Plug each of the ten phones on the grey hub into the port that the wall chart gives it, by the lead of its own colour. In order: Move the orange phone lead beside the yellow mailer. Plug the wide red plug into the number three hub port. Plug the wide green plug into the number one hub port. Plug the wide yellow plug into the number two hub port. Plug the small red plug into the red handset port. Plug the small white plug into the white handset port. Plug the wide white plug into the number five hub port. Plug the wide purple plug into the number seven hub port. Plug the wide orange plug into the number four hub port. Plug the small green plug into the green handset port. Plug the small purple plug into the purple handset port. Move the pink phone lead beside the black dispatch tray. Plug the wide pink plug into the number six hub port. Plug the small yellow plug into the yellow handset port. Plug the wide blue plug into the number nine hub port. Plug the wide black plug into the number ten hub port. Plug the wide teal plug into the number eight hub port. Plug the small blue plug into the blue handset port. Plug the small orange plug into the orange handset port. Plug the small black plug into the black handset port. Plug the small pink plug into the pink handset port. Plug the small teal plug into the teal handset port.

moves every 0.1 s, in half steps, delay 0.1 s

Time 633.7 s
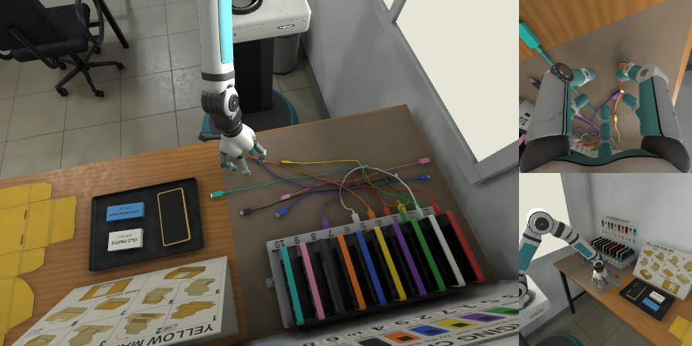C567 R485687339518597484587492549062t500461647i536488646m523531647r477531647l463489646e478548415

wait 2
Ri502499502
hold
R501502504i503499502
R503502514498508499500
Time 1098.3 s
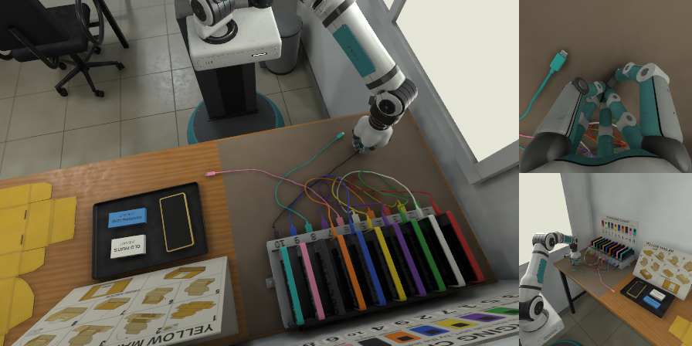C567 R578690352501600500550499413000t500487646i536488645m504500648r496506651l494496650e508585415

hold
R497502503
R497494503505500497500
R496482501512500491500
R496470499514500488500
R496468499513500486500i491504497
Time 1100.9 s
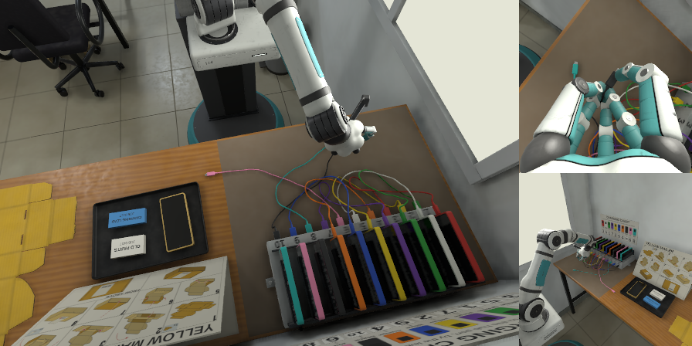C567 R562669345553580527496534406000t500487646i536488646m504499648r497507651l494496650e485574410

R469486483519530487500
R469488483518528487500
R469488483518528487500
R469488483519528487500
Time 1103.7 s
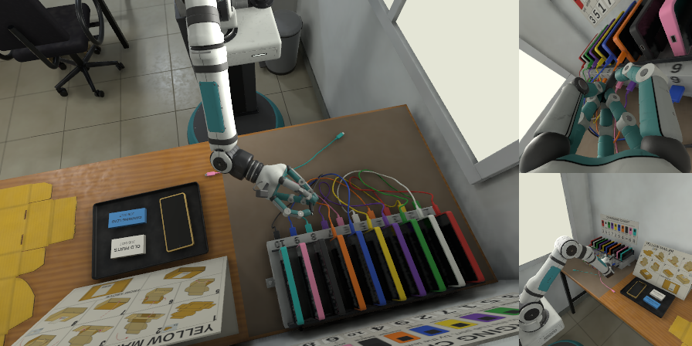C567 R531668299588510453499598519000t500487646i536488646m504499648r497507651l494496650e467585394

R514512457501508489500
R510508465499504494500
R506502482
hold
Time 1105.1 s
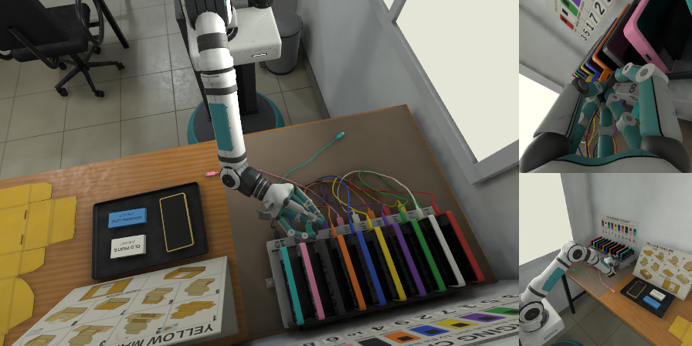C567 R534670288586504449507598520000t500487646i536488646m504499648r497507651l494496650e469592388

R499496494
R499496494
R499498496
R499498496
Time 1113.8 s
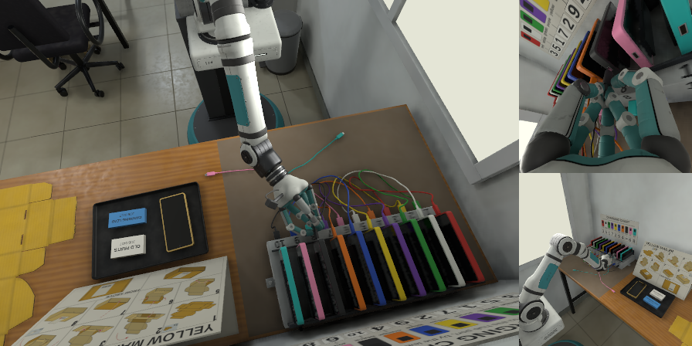C567 R534671286563522425502595530001t500489646i526492643m504494646r501507650l494499650e476581399

Rt500505497i504499502m491499497r503487494l512504494
Rm490499497
Rt500506497r503486494l512504494
Rt500508497i500499500m489497496r504485493l514504493
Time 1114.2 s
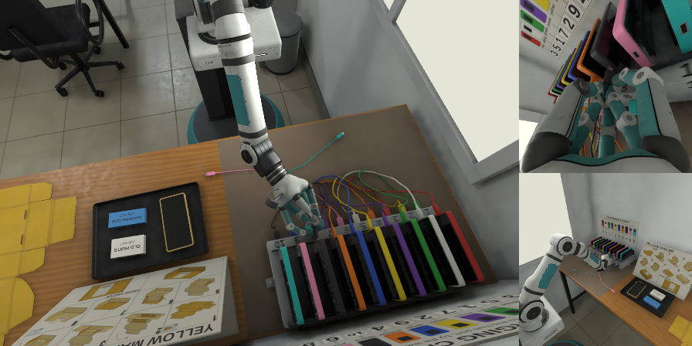C567 R534671286563522425502595530003t500487647i529491644m506495647r502507649l495499650e476581399

Rt500502500i503499502m496507502r497494499l503501499
Rt500506500i499500502r498492498l505501498
Rt500507499
Rt500508499i497501501l506501497
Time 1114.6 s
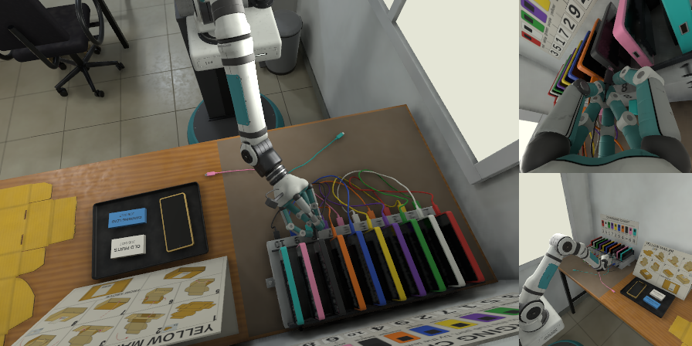C567 R534671287563522425502595530003t500487648i531490646m506497648r501509650l494499650e476581399

Rt500509498i496501500
Rt500510498i495502500
Rt500511498i495502500r499493498l504499499
Rt500510496i495502498m491498497r502488495l510500496
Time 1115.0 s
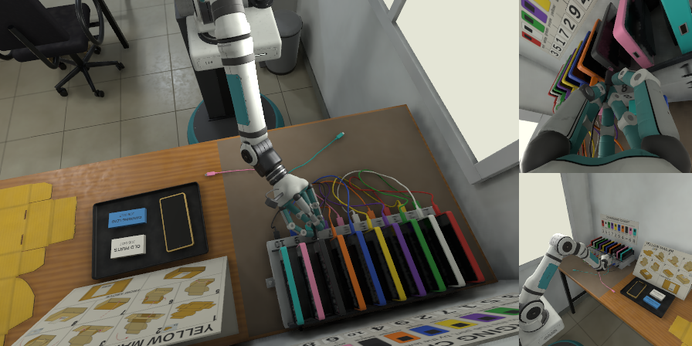C567 R534671287563522425503595530002t500490650i528491647m507500649r500510651l493501650e476581399

Rt500513492i489503495m487491493r507481491l517502492
Ri491502496m488491493r506483492l516501493
Rt500512493
hold
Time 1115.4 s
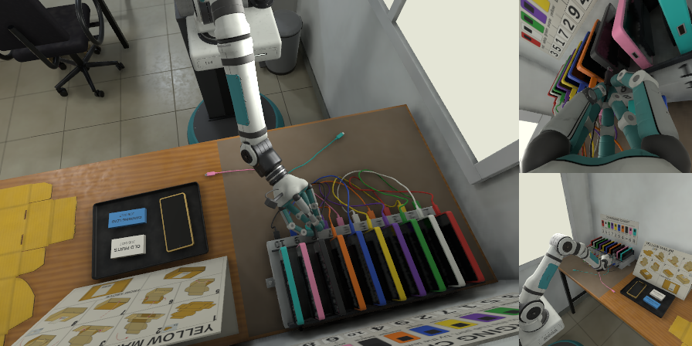C567 R534671286562522425503595530000t500492649i525492646m507500649r500509651l493501650e476581399

hold
hold
R498496500503500497500
R498494499505500495500
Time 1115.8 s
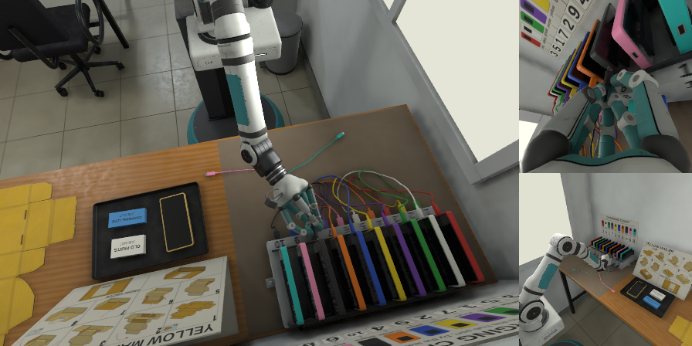C567 R534671286562522425503595530000t500491650i525492646m507500649r500509650l494501650e476581399

R498492499507500494500
R500494498507500494500
R500494498505500497500
hold
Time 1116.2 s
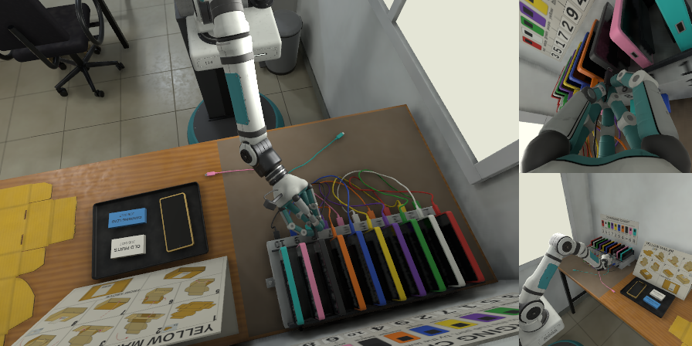C567 R534670286563523426506594535000t500492650i525492646m507500649r500509650l494501650e475581399

hold
hold
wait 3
R495494497504496501500
R495492495509494502500
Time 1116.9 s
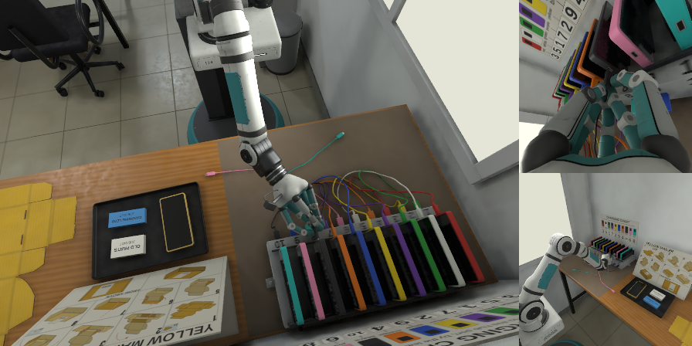C567 R534670286563524427506593536000t500492650i525492646m507500649r500509650l494501650e475580399

R495492495506496501500
R497494495
R499496494
R499496494500500500500
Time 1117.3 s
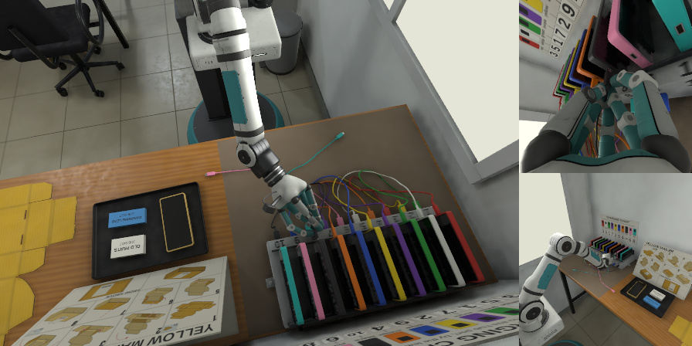C567 R534670286565528429505591540000t500492650i524492646m506500649r500509650l494501650e474580400

hold
Ri493502497r505483492l515502492
Rt500513493i492503497m487491493r506482491l517502492
Rt500514492i491503496m486490492r507481490l518502491
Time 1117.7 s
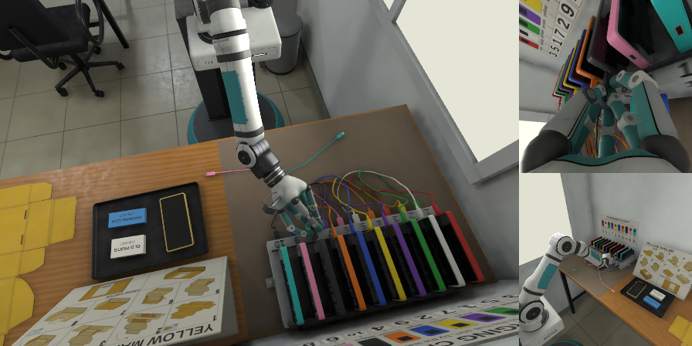C567 R534670286565528429505591540000t500492650i523492646m507500649r500509650l494501650e474580399

Rt500515491i490503495m485489490r507479489l519502490
Rt500516491i489503495m484488489r508478488l520503489
Rt500517490i488504494m484487488r509477487l522503488
Ri487504494m484486488r509476486l522504487
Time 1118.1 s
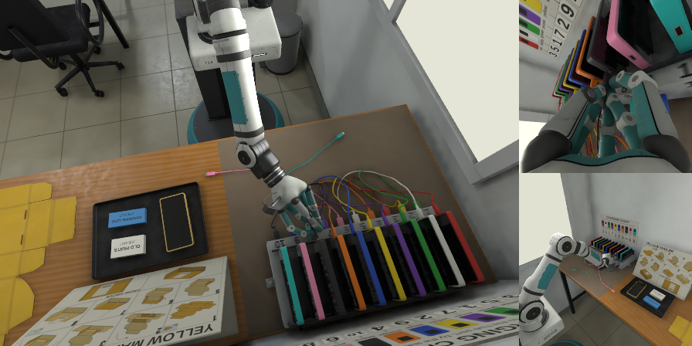C567 R533670286565528429505591540000t500492649i522492645m506499648r501509650l495501650e474580399

R500496498500500500500t500519489i486505493m483486487r510475485l524504486
R500496500498502507500t500519488i486505493m482486487r511474484l525505485
R502496500498506515500t500520488i487505493m482486486r511473483l526505484
R502496500496508517500t500521487i485505492m481485485r511472482l527505483
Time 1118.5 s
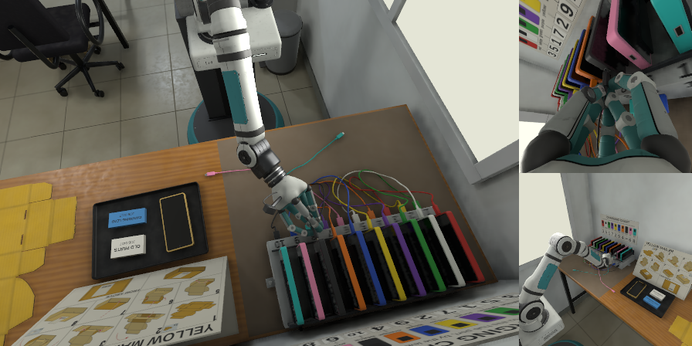C567 R534670286564529429503592540000t500492649i520493644m506496647r503509650l495501649e474580400

R502496500496508517500t500522486m480485484l527505482
R501498498497506511500
Rl526505483
Rt500518490i492502496m482491490r504478489l519503489
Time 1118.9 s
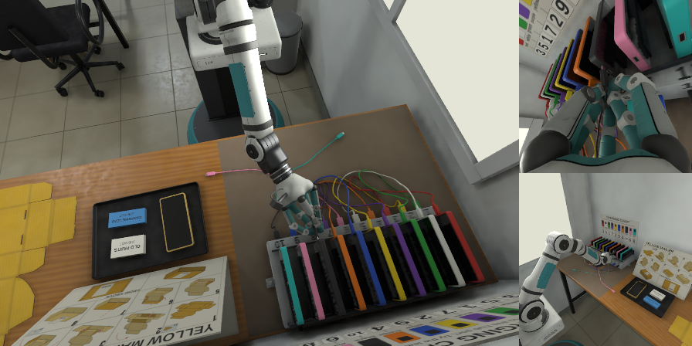C567 R534670285556534424495592538003t500491649i519495644m508495647r506508649l497502649e477578402

Rt500514493i497500499m486496494r501483493l513501493
hold
Rt500515492i495501498m485495493r502482492l515501492
R498498500t500517490i492502496m483493491r503480490l517502490
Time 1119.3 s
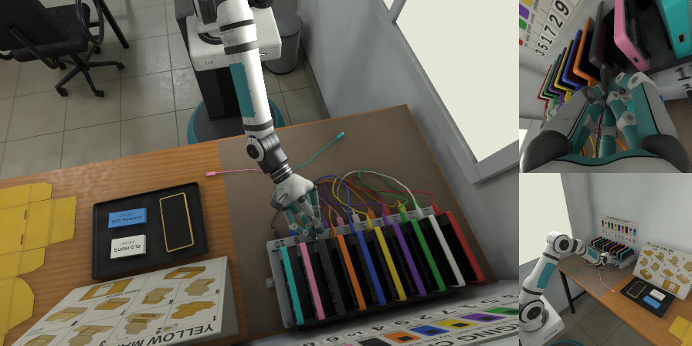C567 R534670285556534424495592538004t500491650i521494645m509495647r506508649l497502649e477578402

Rt500518490i491502496m482492491r504479490l518503490
Rt500515492i495501498m485496494r500483493l513501493
hold
hold
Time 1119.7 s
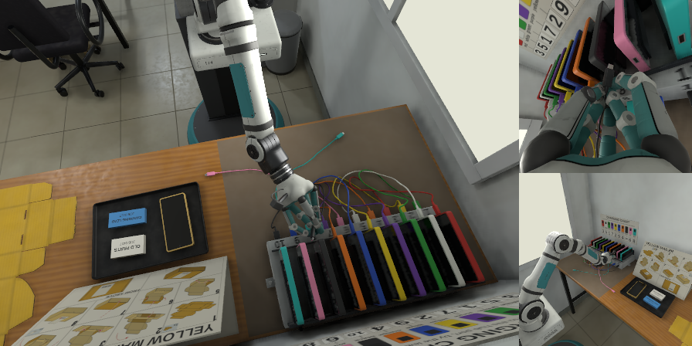C567 R534670285556534424495592538004t500491650i521494644m509495647r506508648l497502648e477578402

R497498505t500514493m486497495r500484494l512501494
R496498509i496501498m486498495l512500494
R497496511503494497500t500513493i496501499
R498498509507486496500m486498496r499485495l511500495
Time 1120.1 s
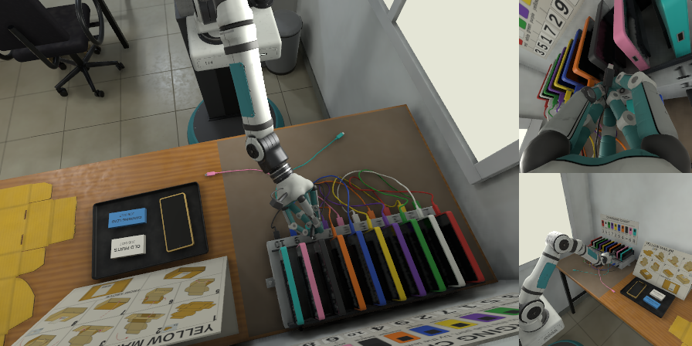C567 R534670286556534425495592538004t500491650i521494645m509495647r506508648l497502648e476577403

R498500507511482495500i497500499
R499502506513480493500
R499502506513478493500l511500495
R498502507513478493500
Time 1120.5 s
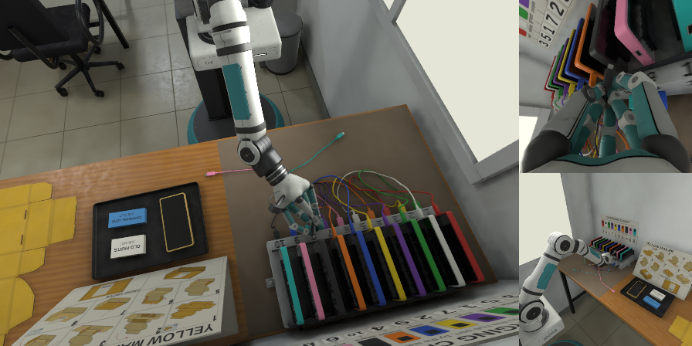C567 R535671287566537435493590544004t500491650i522494645m509495648r506508649l497502649e474578401

R498502507513480495500m487499496
R497502505513480495500l511500495
R499502504509484496500
R497500503505492497500r499486495
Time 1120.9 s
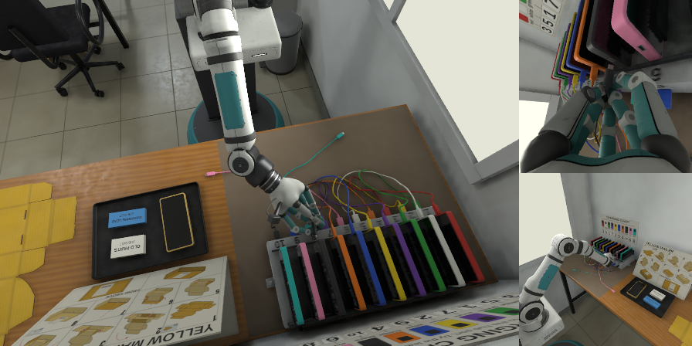C567 R535672289577540449490585551003t500491650i522494645m509495648r505508649l496502649e471581397

hold
hold
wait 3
Rt500514493i495501498m485497495r500484494l513501494
Rt500517490i490502495m483493491r503480490l518502490
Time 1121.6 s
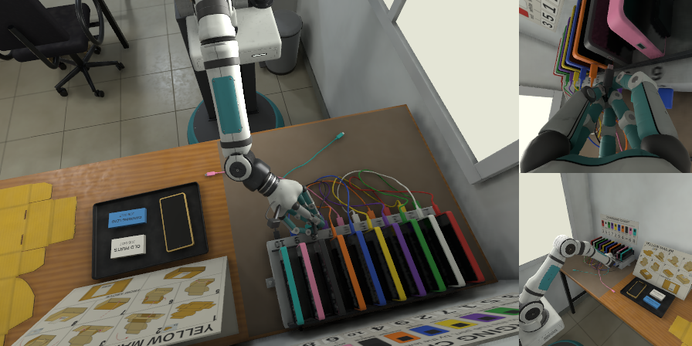C567 R535672289579540453489584553004t500491650i522494645m509496648r505508649l496502649e470582396

Rm482492491r504479490
Ri490503495
hold
hold
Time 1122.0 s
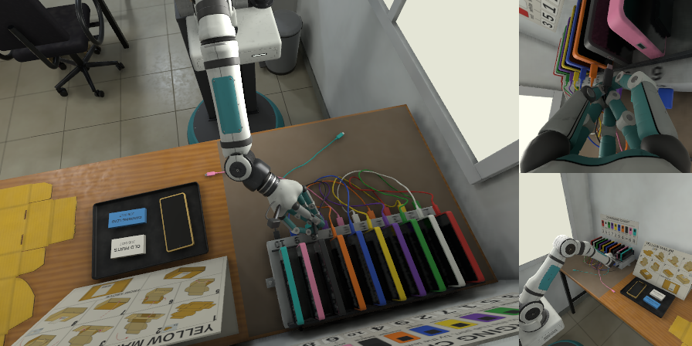C567 R535672289579540453489584553004t500491650i521493645m509494647r506507648l497502649e470582396

hold
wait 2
R498496499501496498500
R498496499505492495500
R495496497507492494500
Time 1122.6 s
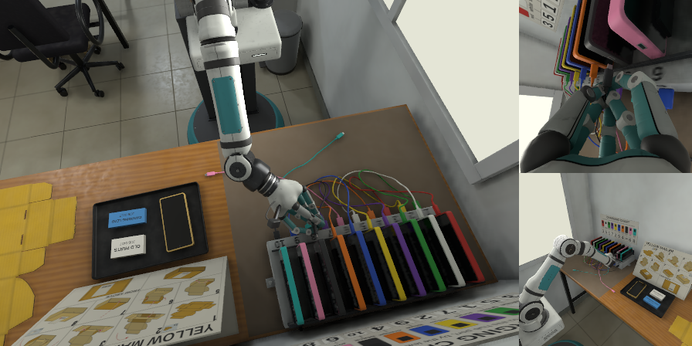C567 R535672289580539455489584553004t500491650i521493645m509494647r506507648l497502649e470584395

R495494497506490492500
R495496497506490492500
R495496497505492495500
R497494497503496497500
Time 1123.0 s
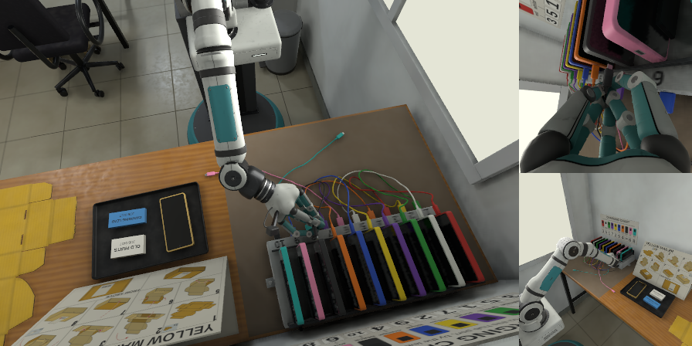C567 R535672288585537462489582556004t500491650i521493645m509494647r506507648l497502649e469586393

R498498499501498498500
R500498498
R499498496
R499496496
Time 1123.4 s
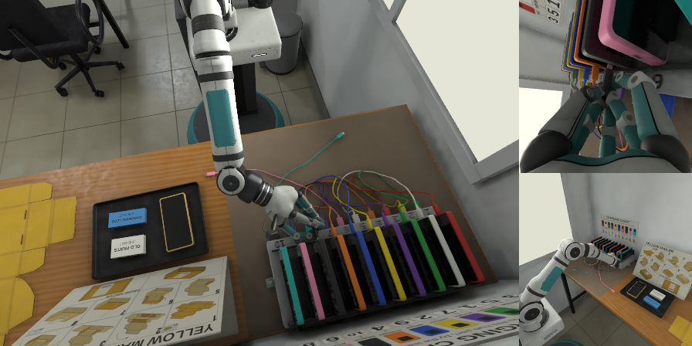C567 R535671287586537464489581557004t500491650i521493645m509494647r506507648l497502649e468588391

R499498496
hold
Rt500520489i488504494m480491489r505478488l521503488
Rt500522487i485505492m478488486r507475485l524504485
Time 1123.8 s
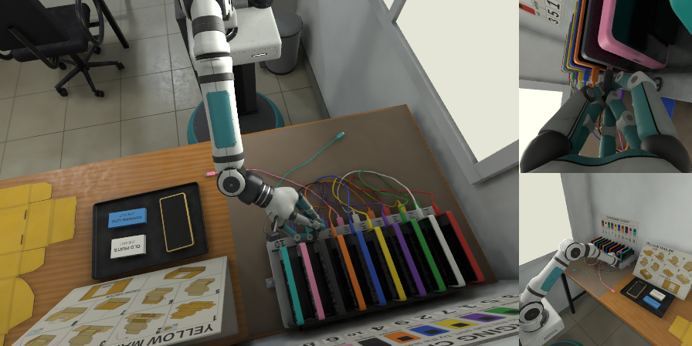C567 R535671287586536464489581557004t500491650i521493645m509494647r506507648l497502649e468588391

Rt500524485i482506490m476485483r509472482l527505482
Rt500526483i480507488m475483480r509470479l529506479
Rt500528481i478508486m473481477r510467477l531506477
Rt500530481i476509485m472480476r506468478l529506477
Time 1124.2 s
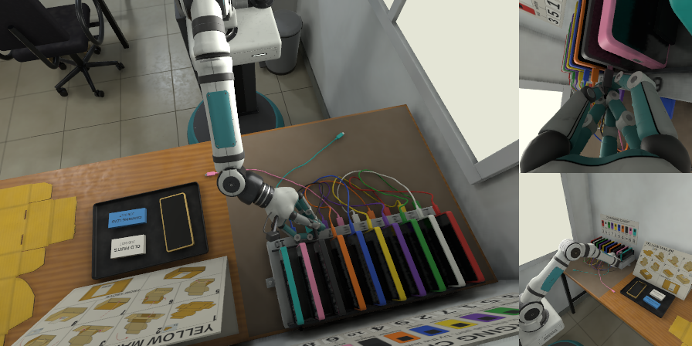C567 R535671287586536464489581557007t500491650i520492644m508493646r514505644l503504645e468588391

hold
hold
R500496498t500530481
R500496498500500498500m472481476
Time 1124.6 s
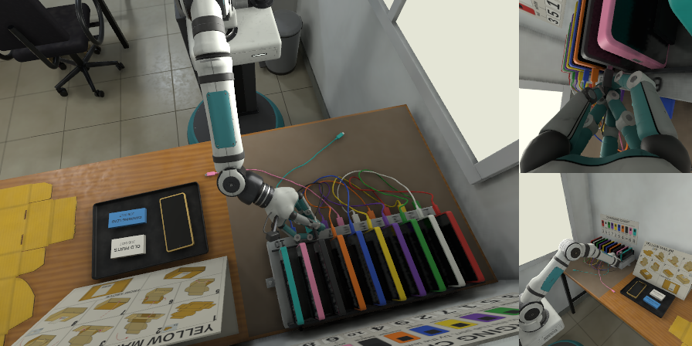C567 R535671287586536464489581557008t500492650i520492644m509492646r515505644l504504645e468589391

R499496496501500496500t500530481
R499496496501500496500
R499496496t500530481
hold
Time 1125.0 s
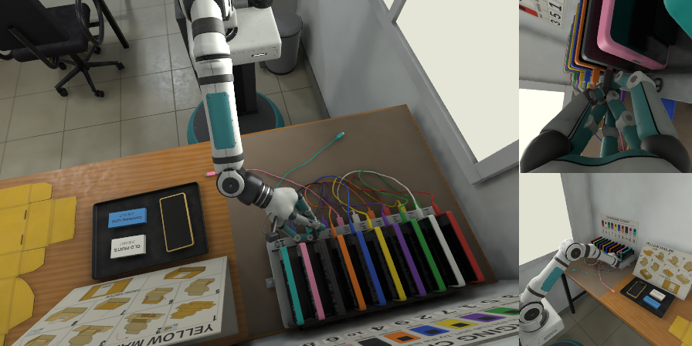C567 R535671287587535464491581558007t500492650i520492644m509493646r515505644l503505645e468589390

hold
Rt500530481
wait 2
R499498496499502496500
R501498496498504492500
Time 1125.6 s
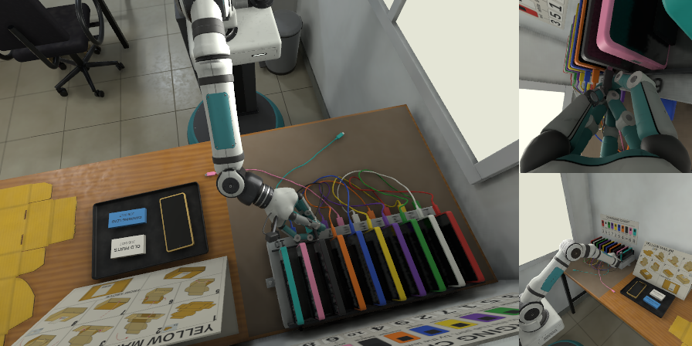C567 R535671286587534464492581558007t500492650i520492644m509493646r515505644l503505645e468589390

R501498496498504490500
R501498498498504492500
R501498498498504492500
R501498496498504492500
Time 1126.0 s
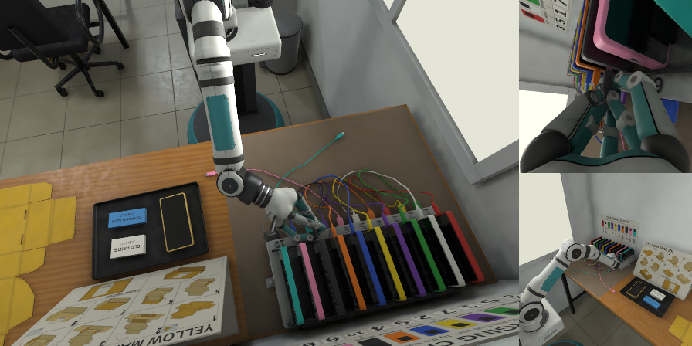C567 R535671286587529461498582557007t500492650i520492644m509493646r515505644l503505645e468590390

R499498496497502495500
hold
hold
hold
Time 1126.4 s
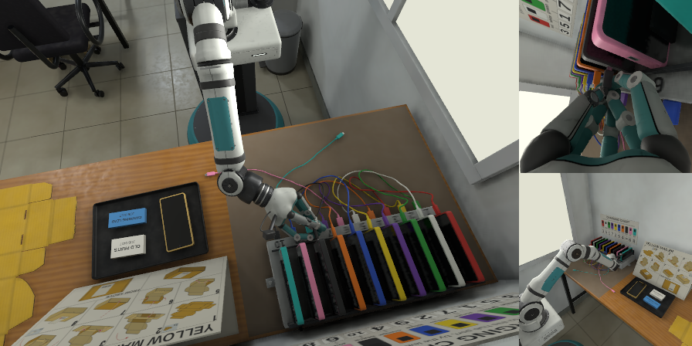C567 R535671286588526459502583556007t500493650i520492644m509493646r515505644l504505645e469590389

hold
R501498498500504500500
R503498497500508500500
R503498497502510500500
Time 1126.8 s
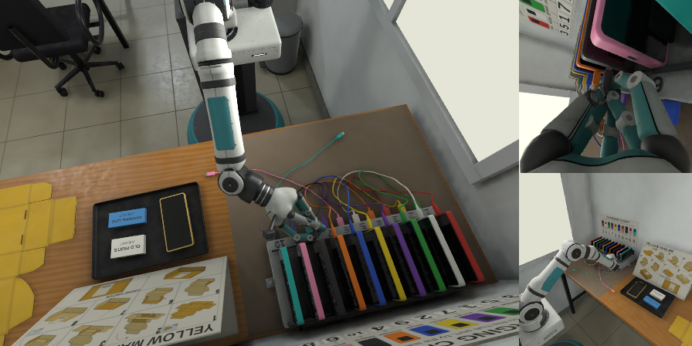C567 R536672286587526457503583556007t500493650i520492644m509493646r515505644l504505645e469590390

R501496498500508500500
R501496496500504500500
R501498496500502498500
hold
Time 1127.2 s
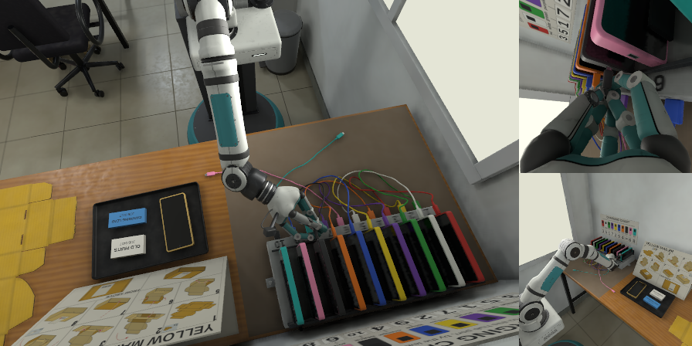C567 R536672286585525453506583555007t500493650i520492644m509493646r515505644l504505645e470589391

R497496497500500500500
R497496497
hold
hold
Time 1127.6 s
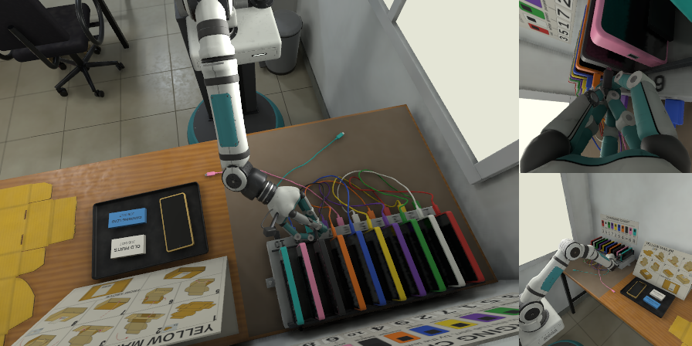C567 R536672286585525453506583555007t500493650i520492644m509493646r515505644l504505645e470589391

R499496494
R498496492
Rt500530481l528504478
R498498492
hold
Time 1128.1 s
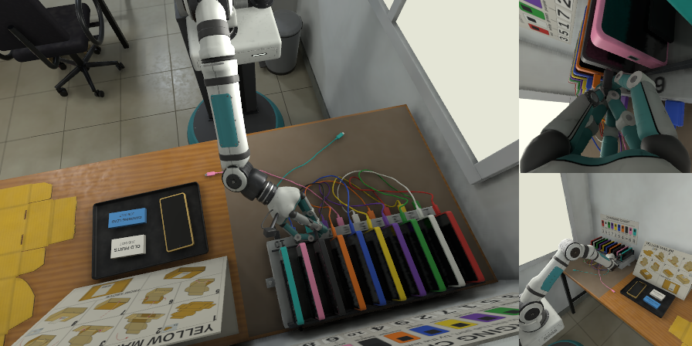C567 R537671285585525453506583555007t500493650i520492644m509493646r515505644l504505645e470589391

hold
R499496496
hold
hold
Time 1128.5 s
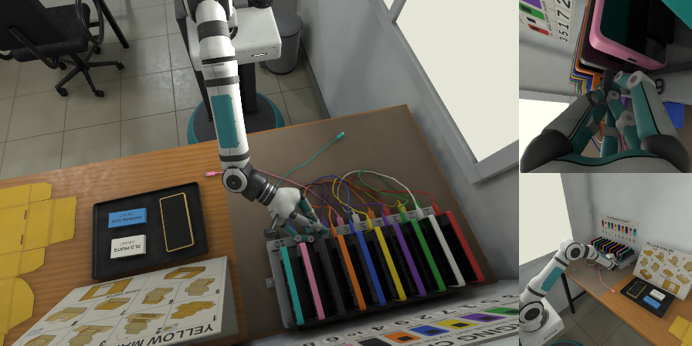C567 R537672285585525453506583555007t500493650i520492644m509493646r515505644l504505645e470589390

hold
hold
R499496494
hold
hold
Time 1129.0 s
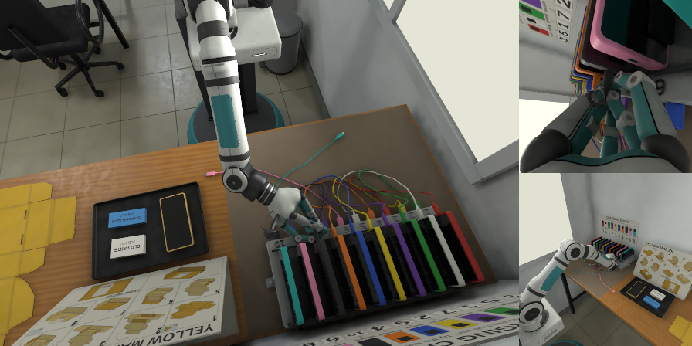C567 R537671285585525453506583555007t500493650i520492644m509493646r515505644l504505645e470589390

R498498500m474480476r505470479l527504478
R499498504t500514491i485507491m481490486r499480488l513500490
R500498508t500495496i502501499m497511499r484500501l488492501
R497498513498500500500t500472497i515497502m515532501r467523504l465485504
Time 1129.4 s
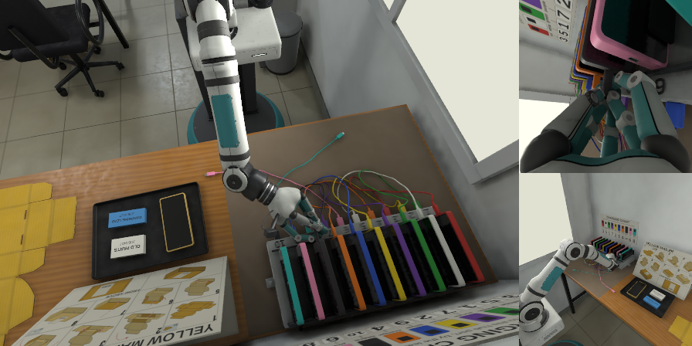C567 R537671285585525453506583555009t500491650i521492645m509493646r515507644l502504645e470589391

R494500518t500471497i516496502m515534501r465525503l460483501
R490498519500500500500t500478499m513532502r477521501l469488501
R488498519t500489499m507519500r486513500l482494499
R486498520
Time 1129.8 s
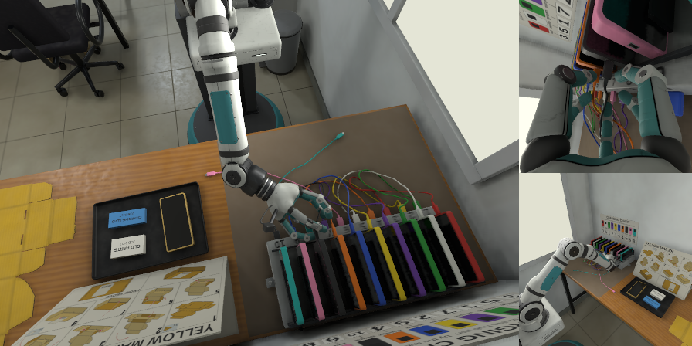C567 R535672289584525453506583555055t500463647i536488646m522526647r482530647l466489647e470587393

R485498522i501500500l497499500
R482494521
R480490517
R477490516
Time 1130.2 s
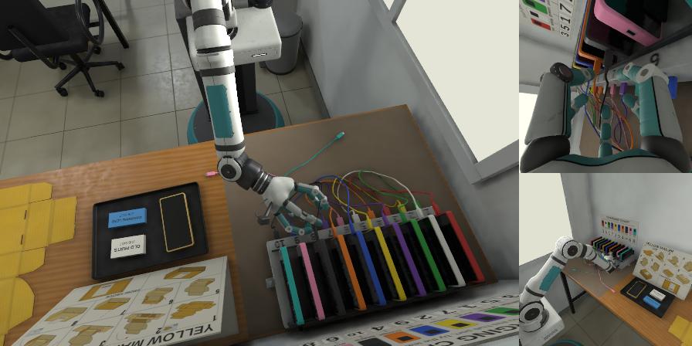C567 R533671293584525453506583555061t500461647i537488647m523531647r478532647l463488647e468584394

R472488513
R470486512
R467482508
R467480508
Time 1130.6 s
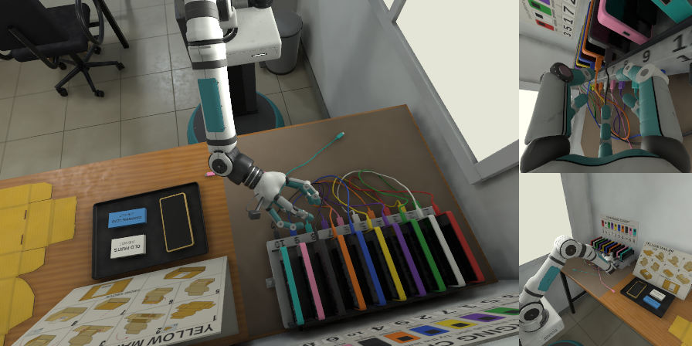C567 R527669295584525453506583555062t500461647i537488647m523531647r478532647l463488647e466581396

R465482507
R467482506
R478486503
R490494502
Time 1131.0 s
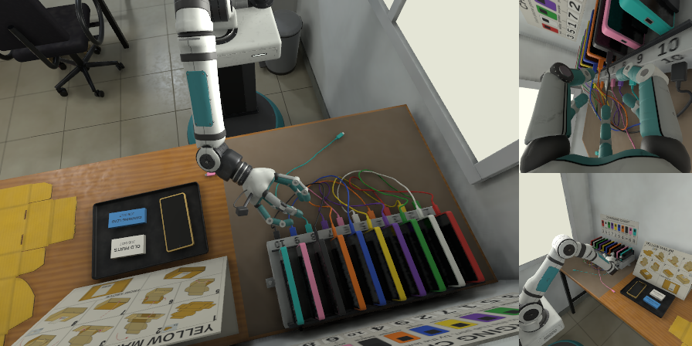C567 R520665296584525453506583555062t500461647i537488647m523531647r478532647l463488647e462578399

hold
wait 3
R500498502
hold
hold
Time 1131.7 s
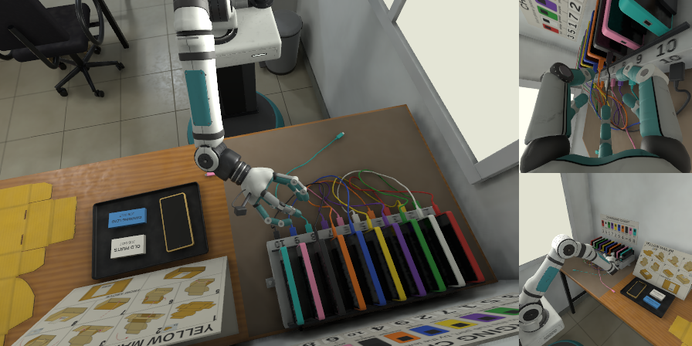C567 R520665296584525453506583555062t500461647i537488647m523531647r478532647l463488647e462578399

hold
R492492518497498503500
R486486534490494509500
R484484535471484524500
R486488528450472539500
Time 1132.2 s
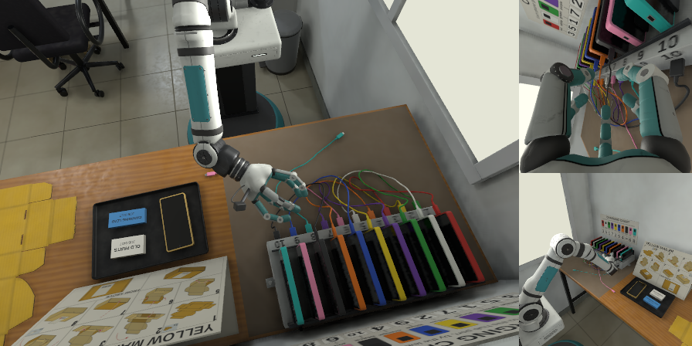C567 R518664301585527454499587550062t500461647i537488647m523531647r478532647l463488647e461575403

R489490523439464544500
R489490523437462544500
R487490524436460542500
R487490524436458542500
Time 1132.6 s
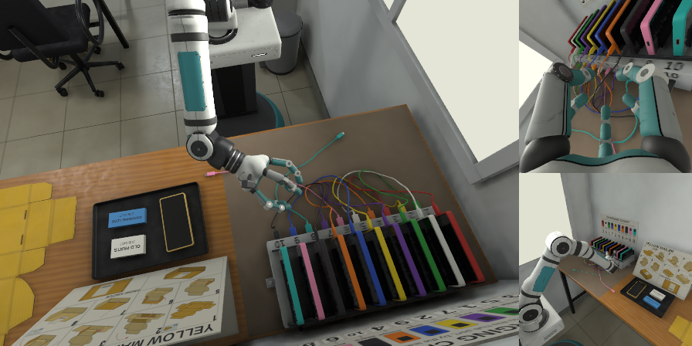C567 R516662306585536462462592502062t500461647i537488647m523531647r478532647l463488647e459571407

R487490522438456540500
R485492522438456540500
R485492522437454538500
R485494522439452538500
